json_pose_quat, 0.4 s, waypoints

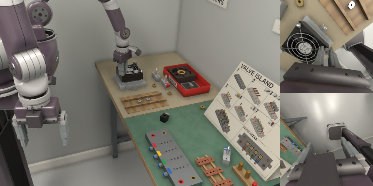R 218 -344 299, 0 0 -100, -100 -6 0, 94. L 383 390 102, 0 0 -100, -57 -82 0, 18. Base. Camera 452 -876 799, 2 84 -55, 100 0 2
{"right": {"position": [0.218, -0.344, 0.299], "rotation": [0.001, -0.730, 0.684, -0.002], "gripper": 0.094}, "left": {"position": [0.383, 0.390, 0.102], "rotation": [0.001, -0.955, 0.298, -0.001], "gripper": 0.018}, "base": [0.000, 0.000, 0.000]}

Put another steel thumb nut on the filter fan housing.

{"right": {"rotation": [0.000, -0.730, 0.684, -0.002]}, "left": {"position": [0.384, 0.391, 0.101], "rotation": [0.002, -0.711, 0.704, -0.002], "gripper": 0.000}}
